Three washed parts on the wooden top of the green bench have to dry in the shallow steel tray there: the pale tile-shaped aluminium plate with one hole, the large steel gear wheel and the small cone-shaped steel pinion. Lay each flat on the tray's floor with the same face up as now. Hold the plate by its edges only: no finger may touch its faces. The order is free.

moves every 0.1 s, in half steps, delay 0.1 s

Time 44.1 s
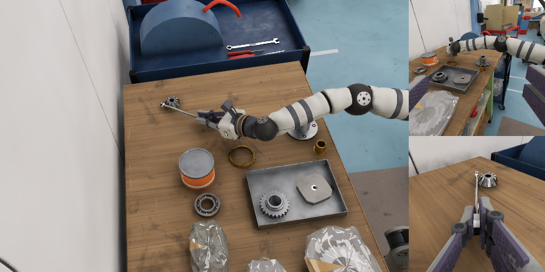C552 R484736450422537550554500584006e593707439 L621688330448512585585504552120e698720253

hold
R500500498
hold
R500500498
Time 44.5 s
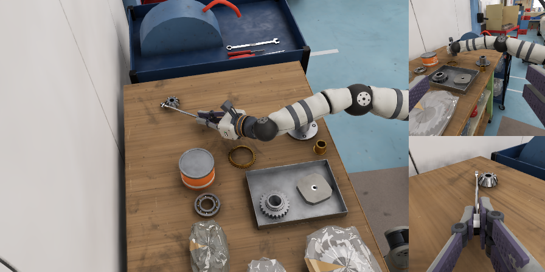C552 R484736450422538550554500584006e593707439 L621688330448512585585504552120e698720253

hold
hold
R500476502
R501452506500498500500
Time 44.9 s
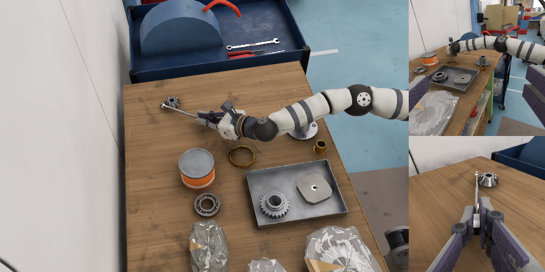C552 R484736450422538550554500584006e593707439 L621688330448512585585504552120e698720253

R507446529500486500500
R513458552500472498500
R517474570498464499500
R520488571498460499500
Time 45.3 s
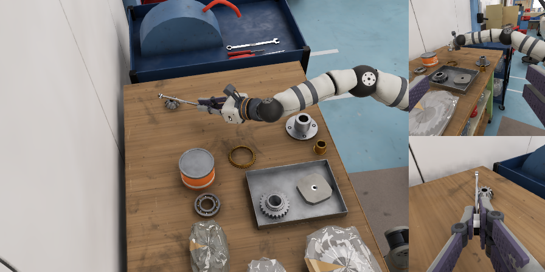C552 R485726457417538540543499590006e597699450 L621688330448512585586504552120e698720253

R520498571500460498500
R520500573499460496500
R519498569499462496500
R518496565500464498500
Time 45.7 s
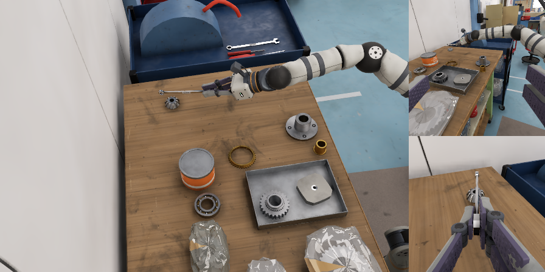C552 R489725471410540515516500599006e607697471 L621688330448512585586504552120e698720253

R516496564500468500500
R514496565500468502500
R514506563500470502500
R507526552500474502500
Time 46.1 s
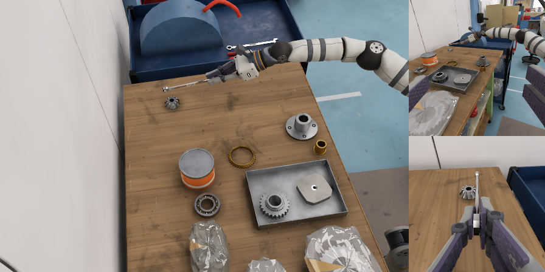C552 R493725484409541493492500600006e612704481 L621688330448512585585504552120e698720253

R499542537500482502500
R494548518
R494538508
R496520501
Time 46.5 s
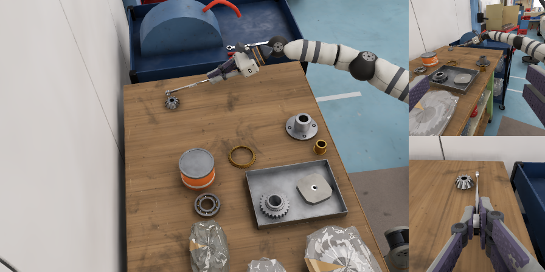C552 R493733490410540483482500598006e609713480 L621688331448512585585504552120e698720253

R498506500
hold
hold
R501498489
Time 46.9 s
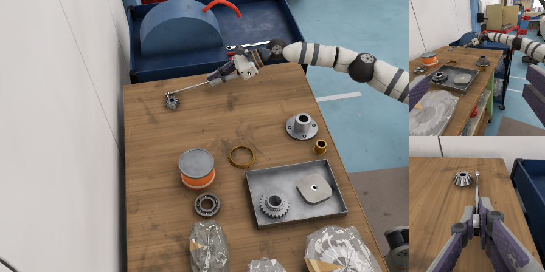C552 R493734491410541484482500598006e608715479 L621688330448512585585504552120e698720253

R504498476500496500500
R506500466500490500500
R506502457500482500500
R507502447500476498500
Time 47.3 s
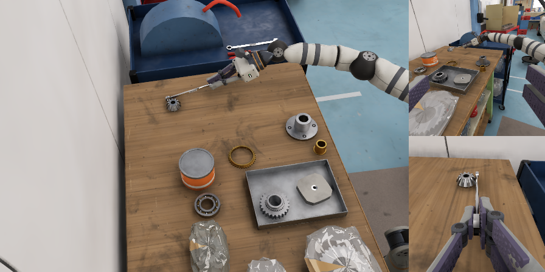C552 R493734486411540480478500598006e610714481 L621688330448512585585504552120e698720253

R512500439500472498500
R517500434500468500500
R520500433500466500500
R521500437500466500500
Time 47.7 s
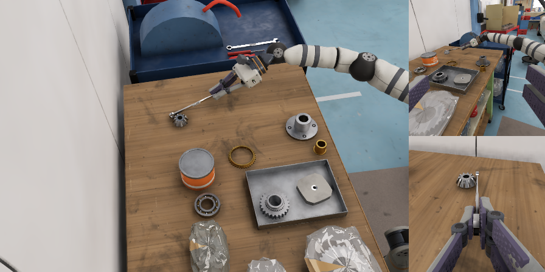C552 R496734473416541463459499591006e610715481 L621688330448512585585504552120e698720253

R523498443498468500500
R518500458498476500500
R514500472500484500500
R507500486500490500500
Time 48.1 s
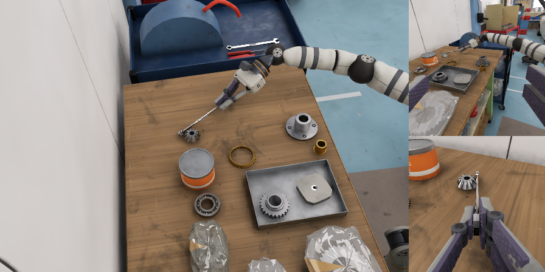C552 R500734463425541447442500582006e609716479 L621688330448512585585504552120e698720253

hold
R500500500
hold
hold
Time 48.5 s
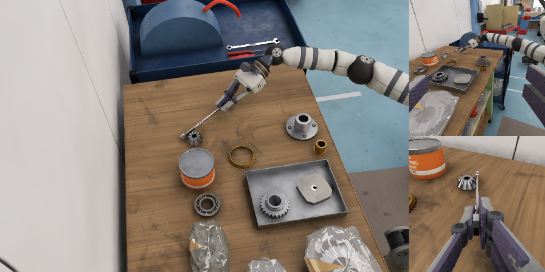C552 R500734462427541445440500580006e608717479 L621688330448512585585504552120e698720253

R500478500
R501458496500504500500
R500448477502516500500
R501452454502530500500
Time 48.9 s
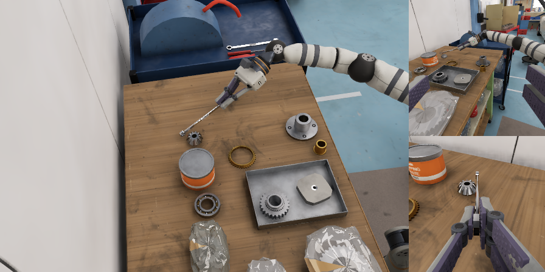C552 R500729461426541447442500581006e608714479 L621688330448512585585504552120e698720253

R504468441500536500500
R505484437498538500500
R505496439498536499500
R507498438498534499500e499446480
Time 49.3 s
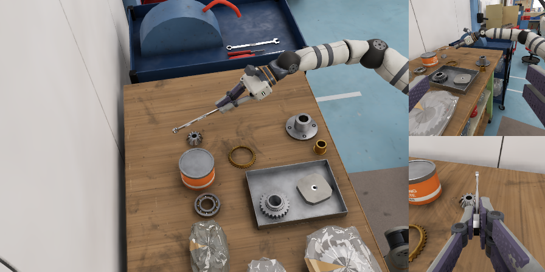C552 R500724450415542469465499594006e615705484 L621688331448512585586504552120e698720253

R508498442500534498500e485468473
R505498437500540498500e471478458
R501496432498544500500e458480440
R502496427498548500500
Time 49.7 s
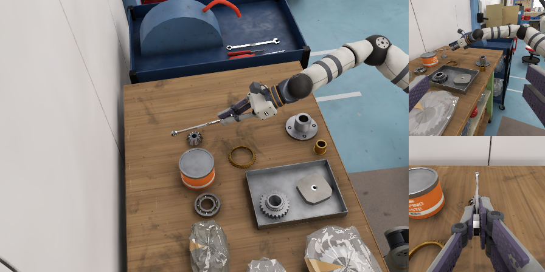C552 R502724437410543492491499600006e612697478 L621688331448512585585504552120e698720253

R504494427498548500500
R504498427500548500500
R506498424500550500500
R506500424500550498500
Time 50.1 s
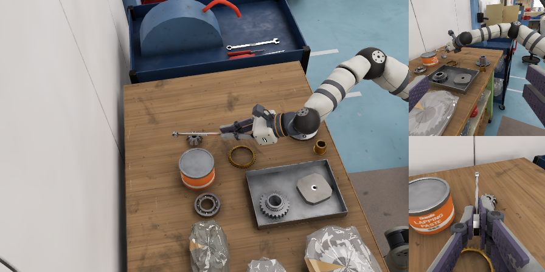C552 R503723423412543522525500597006e603692460 L621688331448513585585504552120e698720253

R508506426500548498500
R508524442500536498500
R507544463498524500500
R502550485
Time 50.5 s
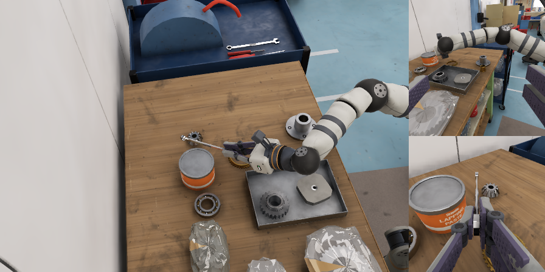C552 R504725409423544547552500586006e596694432 L621688330448513585585504552120e698720253

R500544494500504500500
R501528498
hold
hold
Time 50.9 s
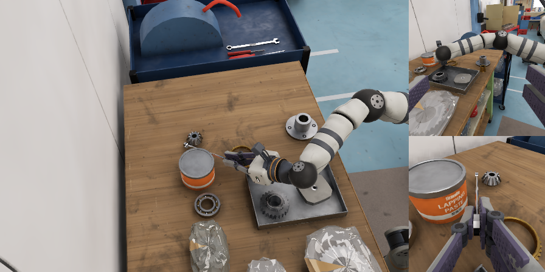C552 R504733408425544549555500584006e595699427 L621688330448512585585504552120e698720253

hold
R505500511500508500500
R508500523500518500500
R509500527500526500500
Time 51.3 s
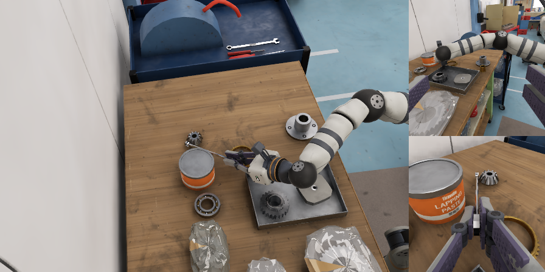C552 R505733409426544551557500582006e595699427 L621688330448512585585504552120e698720253

R508500525502532500500
R516500525502536501500
R525500533500538502500
R537498542500538502500
